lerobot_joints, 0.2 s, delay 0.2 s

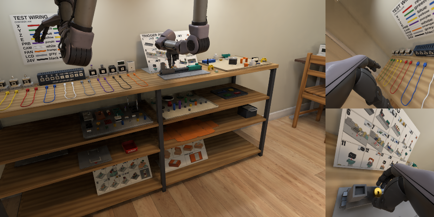R joints 0 4 92 -26 -70 55, 456 -370 918, -1 0 -100, 64 -77 -1, 33, tips 14 23 124, 23 70 125, 5 72 125, -11 41 62, -27 38 56. L joints 10 17 130 155 106 -143, 472 334 1141, 12 23 -97, -62 -74 -25, 96, tips 15 12 123, 26 -105 124, 5 -106 125, -16 -106 122, -40 -102 103. Torso joints 701. Base. Camera -724 543 1236, 75 -53 -39, -59 -81 -5
{"right_j1.pos": 0.2, "right_j2.pos": 3.6, "right_j3.pos": 92.2, "right_j4.pos": -25.9, "right_j5.pos": -70.2, "right_j6.pos": 55.2, "right_grip.pos": 35, "right_thumb_x.pos": 14.3, "right_thumb_y.pos": 22.8, "right_thumb_z.pos": 124.4, "right_index_x.pos": 22.5, "right_index_y.pos": 70.1, "right_index_z.pos": 125.3, "right_middle_x.pos": 5.0, "right_middle_y.pos": 71.7, "right_middle_z.pos": 125.2, "right_ring_x.pos": -11.4, "right_ring_y.pos": 40.6, "right_ring_z.pos": 62.1, "right_little_x.pos": -27.3, "right_little_y.pos": 38.4, "right_little_z.pos": 56.1, "left_j1.pos": 10.3, "left_j2.pos": 16.5, "left_j3.pos": 130.1, "left_j4.pos": 155.2, "left_j5.pos": 106.2, "left_j6.pos": -143.4, "left_grip.pos": 100, "left_thumb_x.pos": 15.0, "left_thumb_y.pos": 12.0, "left_thumb_z.pos": 123.1, "left_index_x.pos": 25.9, "left_index_y.pos": -105.4, "left_index_z.pos": 124.4, "left_middle_x.pos": 5.0, "left_middle_y.pos": -106.2, "left_middle_z.pos": 125.3, "left_ring_x.pos": -16.1, "left_ring_y.pos": -106.3, "left_ring_z.pos": 121.7, "left_little_x.pos": -39.7, "left_little_y.pos": -102.0, "left_little_z.pos": 103.2, "t1.pos": 701.2, "forward.pos": 0.0, "left.pos": 0.0, "turn_left.pos": 0.0}

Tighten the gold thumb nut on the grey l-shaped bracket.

{"right_j1.pos": -5.7, "right_j2.pos": 19.5, "right_j3.pos": 100.2, "right_j4.pos": 19.0, "right_j5.pos": -57.2, "right_j6.pos": 0.5, "right_grip.pos": 34, "right_thumb_x.pos": 15.1, "right_thumb_y.pos": 23.2, "right_thumb_z.pos": 124.4, "right_index_x.pos": 22.1, "right_index_y.pos": 70.3, "right_index_z.pos": 125.3, "right_middle_x.pos": 5.0, "right_middle_y.pos": 70.7, "right_middle_z.pos": 125.2, "right_ring_x.pos": -11.4, "right_ring_y.pos": 39.6, "right_ring_z.pos": 65.1, "right_little_x.pos": -27.3, "right_little_y.pos": 37.4, "right_little_z.pos": 59.1, "left_j1.pos": 10.3, "left_j2.pos": 16.4, "left_j3.pos": 130.1, "left_j4.pos": 155.0, "left_j5.pos": 106.0, "left_j6.pos": -143.5, "left_grip.pos": 100, "left_thumb_x.pos": 15.0, "left_thumb_y.pos": 11.9, "left_thumb_z.pos": 123.1, "left_index_x.pos": 25.9, "left_index_y.pos": -105.4, "left_index_z.pos": 124.4, "left_middle_x.pos": 5.0, "left_middle_y.pos": -106.2, "left_middle_z.pos": 125.3, "left_ring_x.pos": -16.1, "left_ring_y.pos": -106.3, "left_ring_z.pos": 121.7, "left_little_x.pos": -39.7, "left_little_y.pos": -102.0, "left_little_z.pos": 103.2, "t1.pos": 701.2, "forward.pos": -0.1, "left.pos": -0.2, "turn_left.pos": 0.0}
